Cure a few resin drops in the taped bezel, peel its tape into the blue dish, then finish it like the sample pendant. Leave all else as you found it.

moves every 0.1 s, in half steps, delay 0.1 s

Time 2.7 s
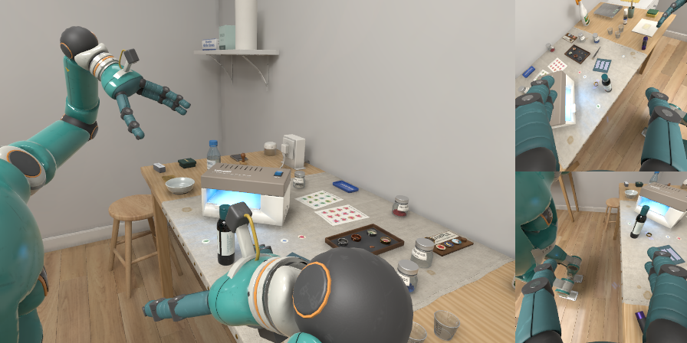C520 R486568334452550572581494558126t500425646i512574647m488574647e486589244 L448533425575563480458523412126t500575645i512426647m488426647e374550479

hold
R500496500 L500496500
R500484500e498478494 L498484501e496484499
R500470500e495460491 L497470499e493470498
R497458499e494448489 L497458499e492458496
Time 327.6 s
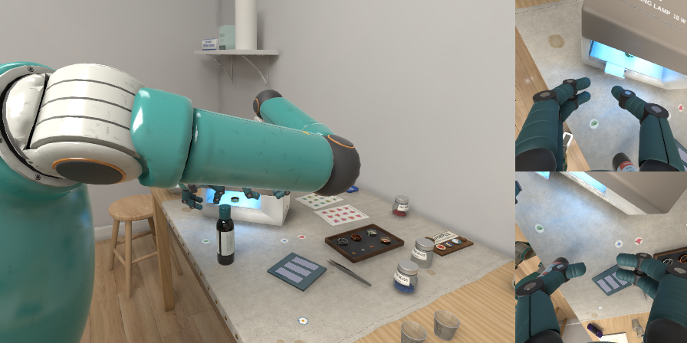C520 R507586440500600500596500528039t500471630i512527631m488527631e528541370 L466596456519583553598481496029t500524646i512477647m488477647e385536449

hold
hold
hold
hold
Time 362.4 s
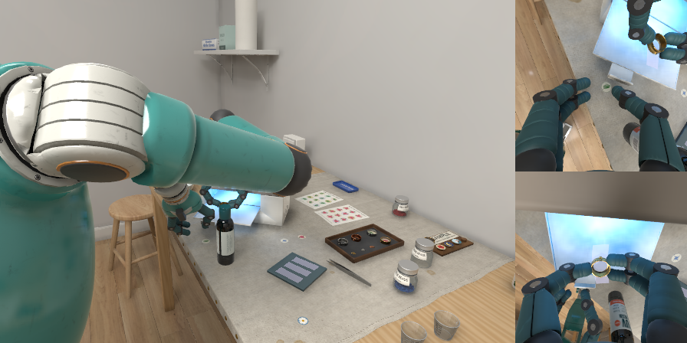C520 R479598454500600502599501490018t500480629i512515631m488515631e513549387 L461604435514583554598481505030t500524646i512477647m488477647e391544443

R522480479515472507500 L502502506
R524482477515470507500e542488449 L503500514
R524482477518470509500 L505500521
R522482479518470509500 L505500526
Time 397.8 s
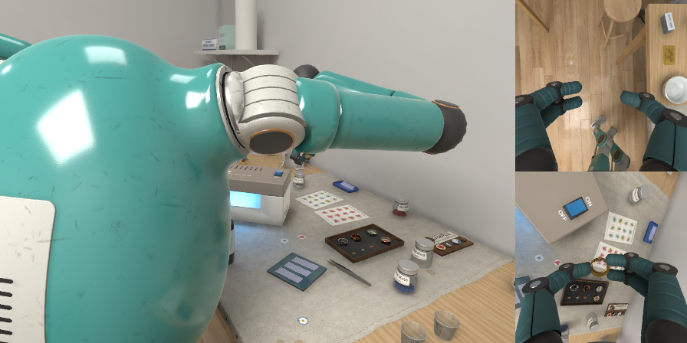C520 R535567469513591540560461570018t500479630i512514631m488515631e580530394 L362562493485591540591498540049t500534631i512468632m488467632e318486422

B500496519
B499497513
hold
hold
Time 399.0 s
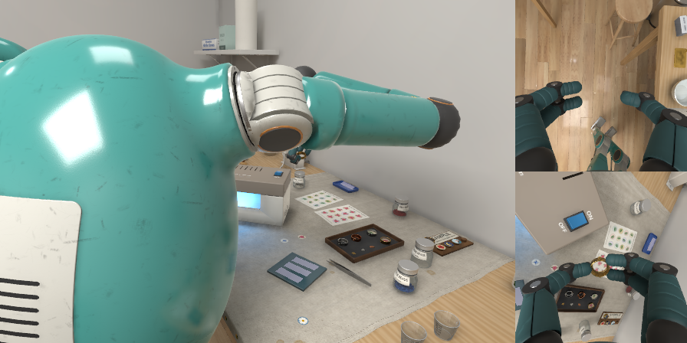C520 R533568473509591540554462575018t500480630i512514631m488515631e581530400 L357562487482591539589498546049t500534631i512468632m488467632e318487413

R578536481487488500500t500507497
R588540478485488501500m500493496
R593542476485488501500
R593542476485488501500i500493495
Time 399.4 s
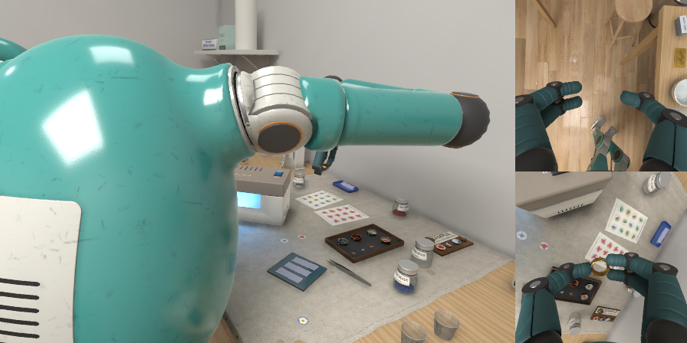C520 R550576469506595531548470582018t500480630i512514631m488515631e585526388 L357562487482591539589498546049t500534631i512468632m488467632e318486413

R593542476485488501500i500493496
R594542478484488502500
R593544476484488502500
R589544477485486499500
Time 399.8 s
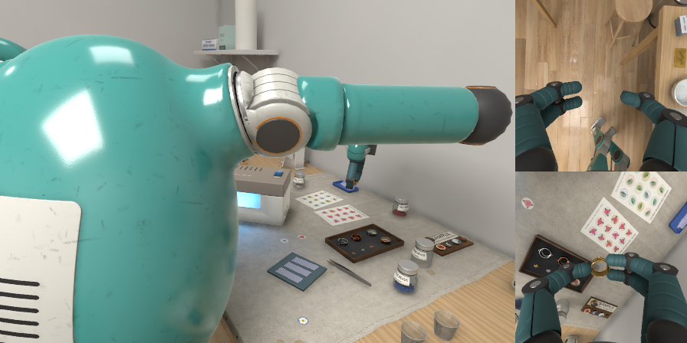C520 R570585463502598520540480589018t500480630i512514630m488515631e586523379 L357562487482591539589498546049t500534631i512468632m488467632e318486413

R586544478487486498500
R580544480487488500500
R574544480487490500500
R568546482487490500500
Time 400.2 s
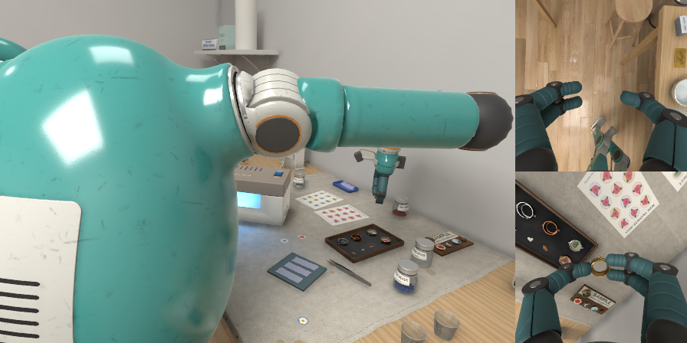C520 R588595458500599511532490594018t500480630i512514630m488515631e587525378 L357562487482591539589498546049t500534631i512468632m488467632e318486413

R564548484487490500500
R559548486489492498500
R545550488491492499500
R532552493496494499500
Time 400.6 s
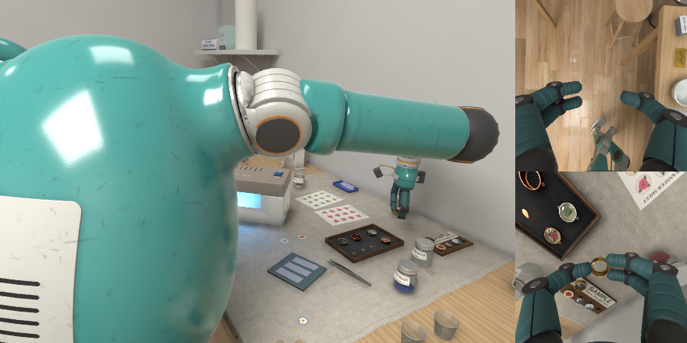C520 R601605455500600502526498597018t500480630i512514630m488515631e586531382 L357562487482591539589498546049t500534631i512468632m488467632e318487413

R518552496497498499500
R506544498
R500532500
R500522500
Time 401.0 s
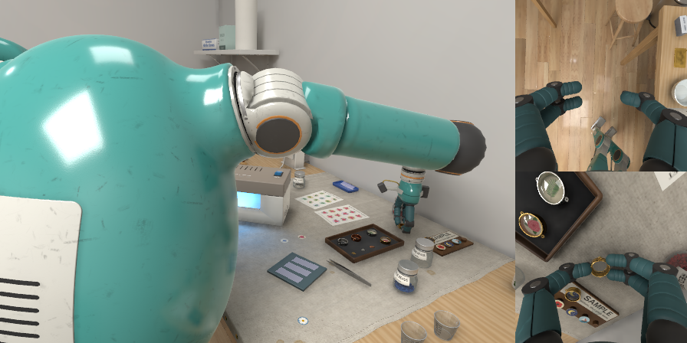C520 R605615454500600500524500597018t500480630i512514630m488515631e584538385 L357562487482591539589498546049t500534631i512468632m488467632e318487413

R500514500
R498510501
R498506501
hold
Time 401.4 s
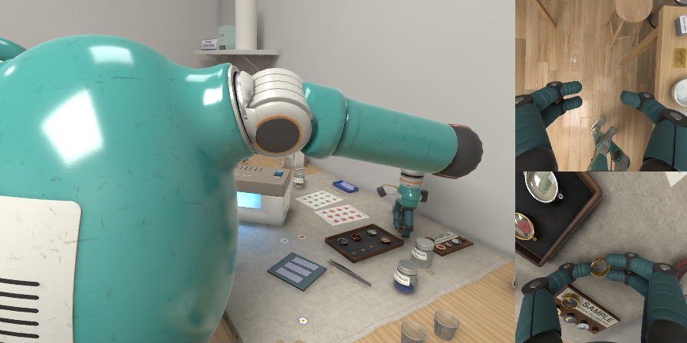C520 R605618454500600500524500597018t500479630i512514630m488515631e583539385 L357562487482591539589498546049t500534631i512468632m488467632e318486413

hold
Rt500503499i500496498m500496499
Rt500500501i500500501m500500501
Rt500499500i500502500m500502500
Rt500497500i500503500m500503500
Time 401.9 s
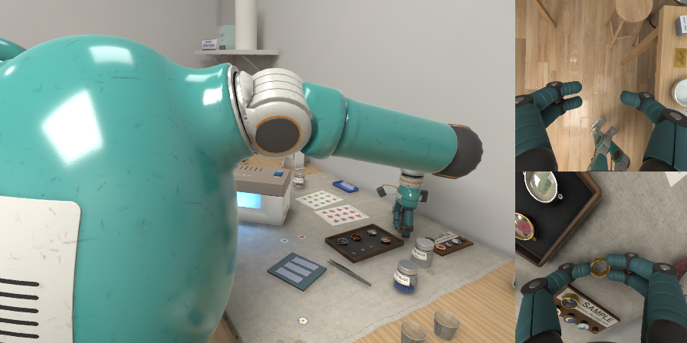C520 R605618454500600500524500597019t500479630i512514631m488515631e583539385 L357562487482591539589498546049t500534631i512468632m488467632e318487413

Rt500496500i500504500m500504500
Rt500492501i500510500m500510500
Rt500492502i500511501m500511501
Ri500511501m500510501
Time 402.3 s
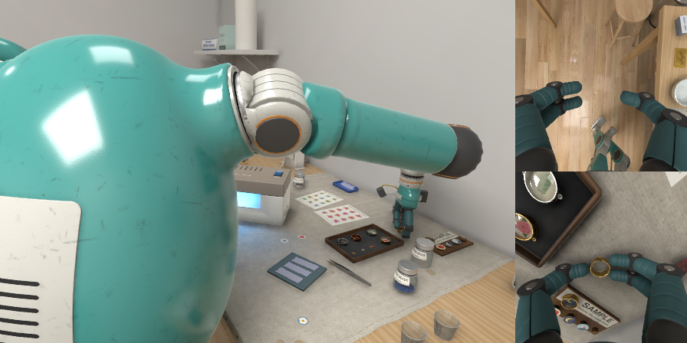C520 R605618454500600500524500597028t500475629i512520630m488520630e583540385 L357562487482591539589498546049t500534631i512468632m488467632e318487413

Rt500495502i500508501m500507501
hold
Rt500497500
Rt500502500i500500501m500500501
Rt500506499i500499500m500499500
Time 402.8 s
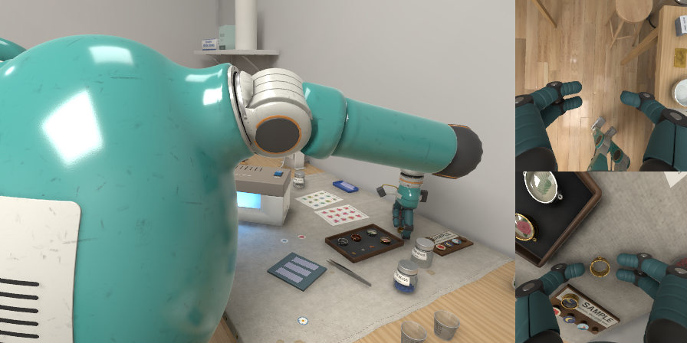C520 R605618454500600500524500597041t500470629i512528630m488527630e583539385 L357562487482591539589498546049t500534631i512468632m488467632e318487413

Rt500509498i500496499m500496499
Rt500509497i500495498m500495498
R499504498t500506498i500495499
Rm500497500
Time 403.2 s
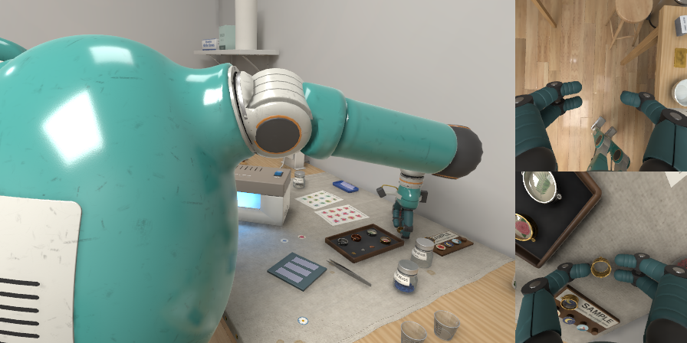C520 R605618454500600500524500597028t500479627i512524629m488524629e583540385 L357562487482591539589498546049t500534631i512468632m488467632e318487413

Rt500501500
Rt500494502i500502502m500502502
Rt500493503i500503503m500503503
Ri500504503m500504503
hold
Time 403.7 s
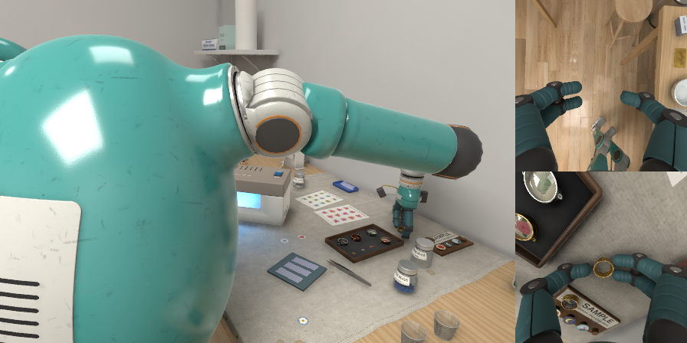C520 R605618454500600500524500597029t500477628i512523629m488522629e583540385 L357562487482591539589498546049t500534631i512468632m488467632e318486413

Rm500504502
R500498500t500500501i500501502m500502502e501492502
R500488500e504486501
R502470499500498500500t500501500
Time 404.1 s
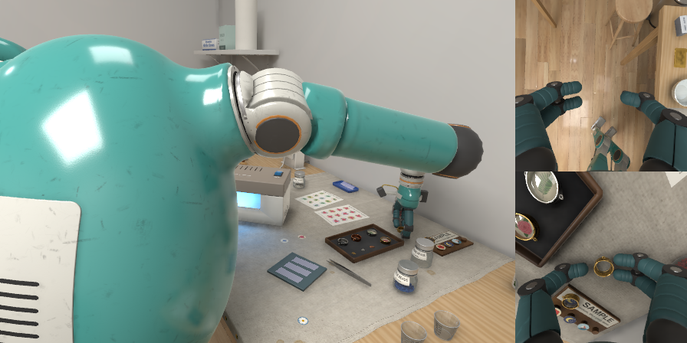C520 R605618454500600500524500597033t500474630i512524631m488524631e584539385 L357562487482591539589498546049t500534631i512468632m488467632e317487413

R505450496i500499499m500499499
R521444482500490500500i500498499m500498499
R542462458500474500500
R559478439500464500500
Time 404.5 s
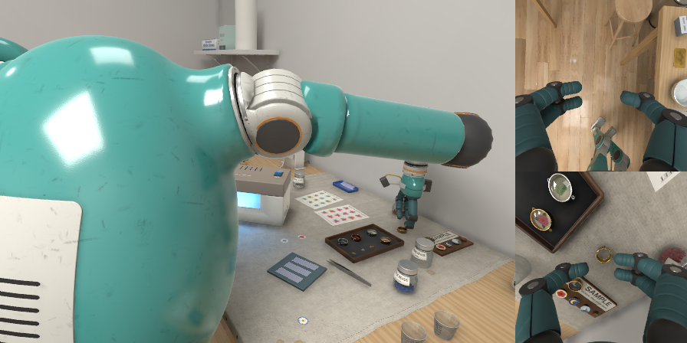C520 R606609453500600500521500598032t500475630i512524631m488524631e585533383 L357562487482590539589498546049t500534631i512468632m488467632e318486413

R569486431500460500500
R566492434500460500500
R555496445500466500500
R539502461500476500500
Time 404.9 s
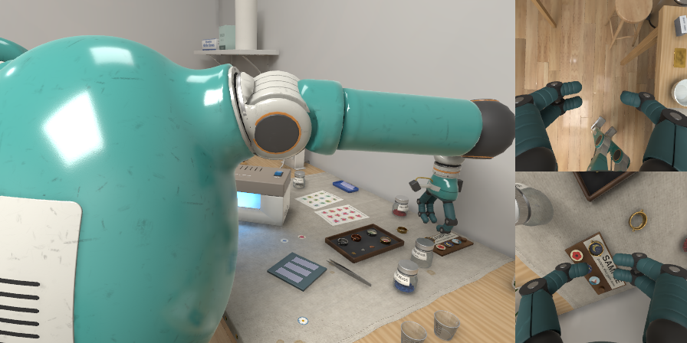C520 R620605439500600500493500600031t500475630i512523631m488524631e587527374 L357562487482591539589498546049t500534631i512468632m488467632e318486413

R520514478498488501500
R508516493498494501500
R502510499500498500500
hold
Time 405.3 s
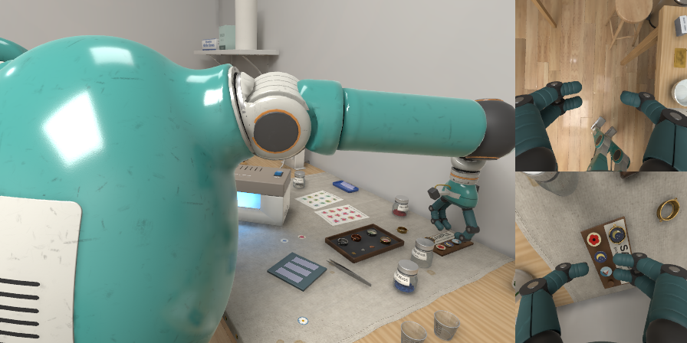C520 R625607433500600500481500598031t500475630i512523631m488523631e587528373 L357562487482591539589498546049t500534631i512468632m488467632e318486413

hold
hold
hold
R500510500
R501522497
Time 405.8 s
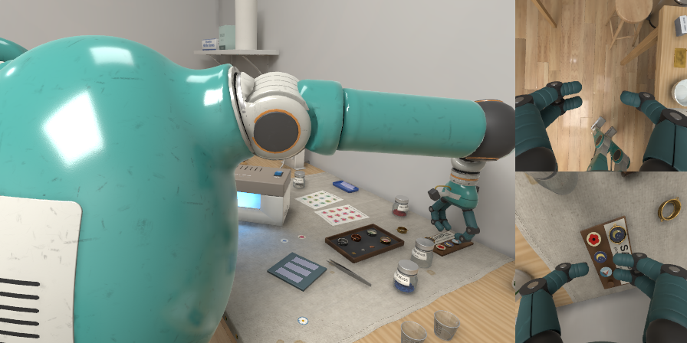C520 R625608433500600500481500598031t500475630i512523631m488523631e587528373 L357562487482591539589498546049t500534631i512468632m488467632e318486413

R501530497
R502530499
R502524499
R502516499
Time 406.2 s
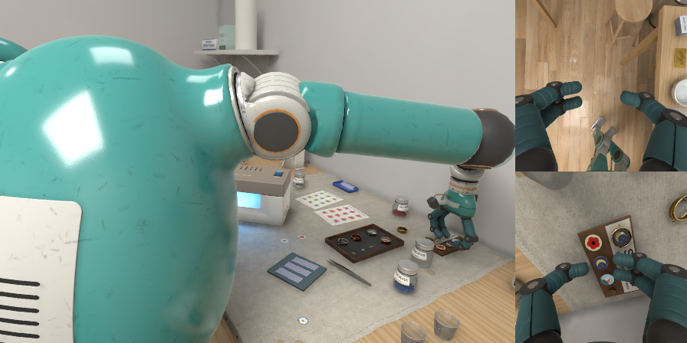C520 R626614433500600500481500598031t500475630i512523631m488523631e586531374 L357562487482591539589498546049t500534631i512468632m488467632e318486413

R500510500
hold
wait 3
Rt500504500i500494500m500494500
hold
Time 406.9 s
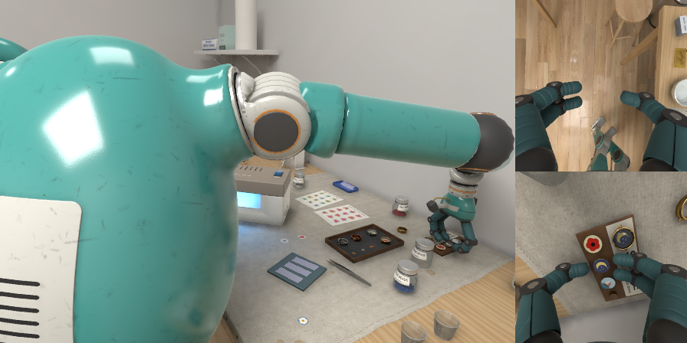C520 R626615433500600500481500598031t500475630i512523631m488523631e586533374 L357562487482591539589498546049t500534631i512468632m488467632e318486413

Rt500504500
Rt500503499i500494499m500494499
Rt500503500i500494500m500494500
Rt500503500
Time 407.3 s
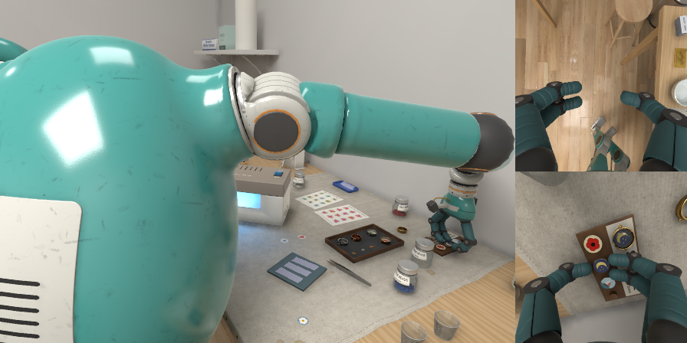C520 R626615433500600500481500598020t500480630i512517631m488517631e586533374 L357562487482591539589498546049t500534631i512468632m488467632e318486413

Rt500504500i500495500m500495500
Rt500504500i500494500m500494500
Rt500500499i500499499m500499499
Rt500501499i500499499m500499499
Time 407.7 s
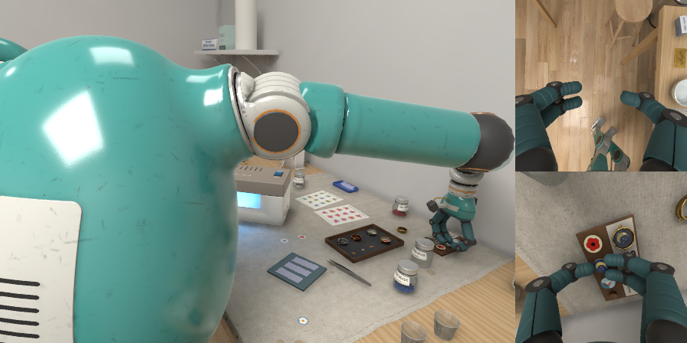C520 R626615433500600500481500598012t500483630i512511631m488512631e586533374 L357562487482591539589498546049t500534631i512468632m488467632e318486413

Rt500502498i500499498m500499498
hold
Rt500503499i500497499m500497499
hold
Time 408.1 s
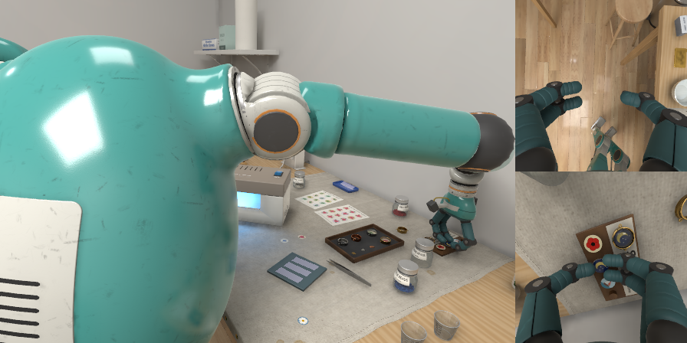C520 R626615433500600500481500598009t500484629i512510630m488510630e586533374 L357562487482591539589498546049t500534631i512468632m488467632e318487413

hold
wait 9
R500498500
R500494500
R500486500
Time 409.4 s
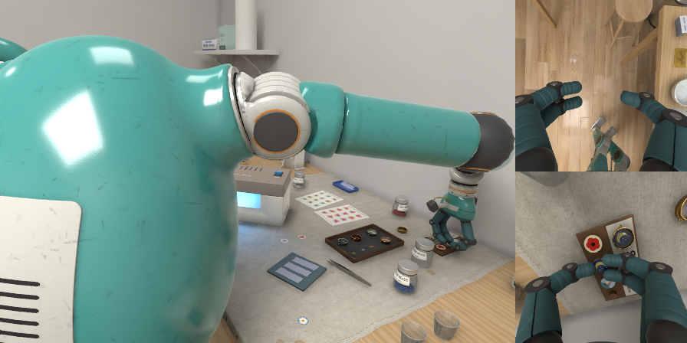C520 R626615433500600500481500598009t500484629i512509630m488510630e586532374 L357562487482591539589498546049t500534631i512468632m488467632e318486413

R500482500
R498476501
R499468503
R490466514500502500500
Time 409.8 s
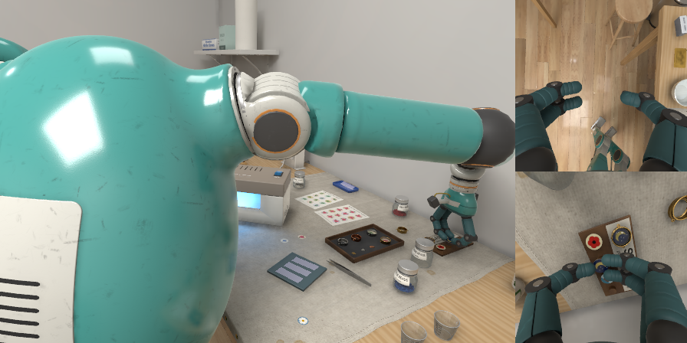C520 R626611433500600500481500598009t500484629i512509630m488510630e587530373 L357562487482591539589498546049t500534631i512468632m488467632e318486413

R471474531500504500500
R455486548500506500500
R447494555500508500500
R444498558500508500500e497508533
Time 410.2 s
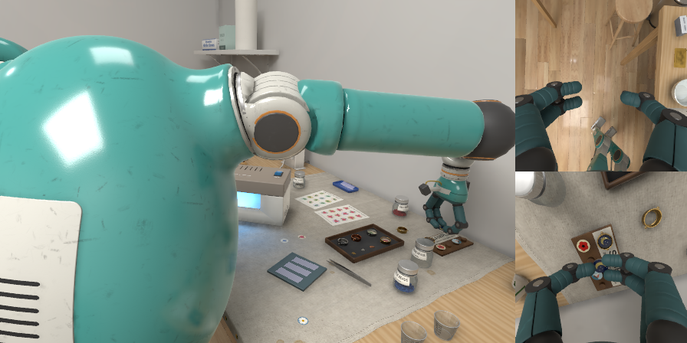C520 R620606439500600500483500599009t500484629i512509630m488510630e587528375 L357562487482591539589498546049t500534631i512468632m488467632e318486413

R444498558500508500500
R451498553500506500500
R456504545501506502500
R471506531
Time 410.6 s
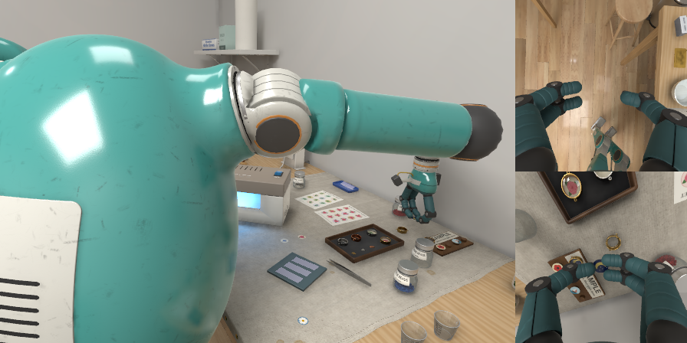C520 R609605451500600500489500599009t500484629i512509630m488510630e586531381 L357562487482591539589498546049t500534631i512468632m488467632e317487413

R486512515500502500500
R495514504
hold
hold
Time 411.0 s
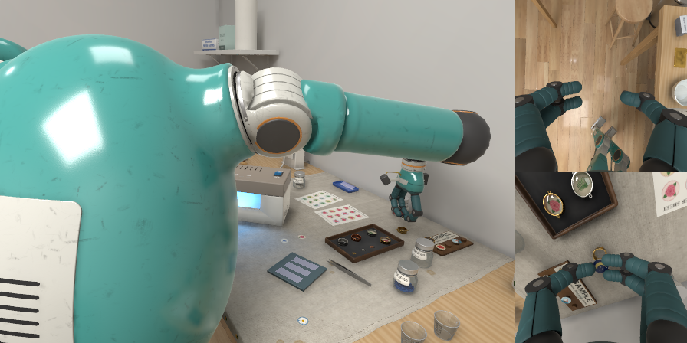C520 R604607455500600500491500600009t500484629i512509630m488510630e585533385 L357562487482591539589498546049t500534631i512468632m488467632e318487413

hold
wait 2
R502510499
R501520497
R499526498
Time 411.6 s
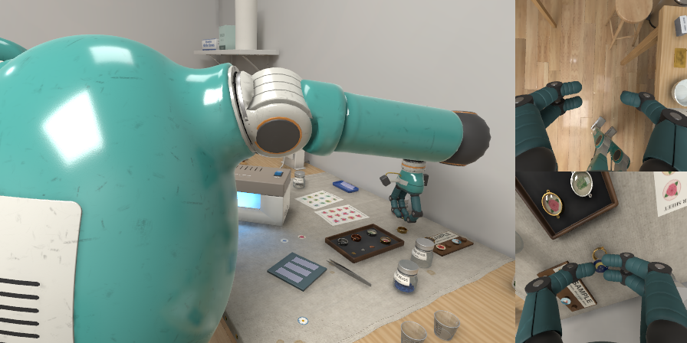C520 R605608455500600500491500600009t500484629i512509630m488510630e585534385 L357562487482591539589498546049t500534631i512468632m488467632e318486413

R500526500
R500522500
R500514500
R500506500
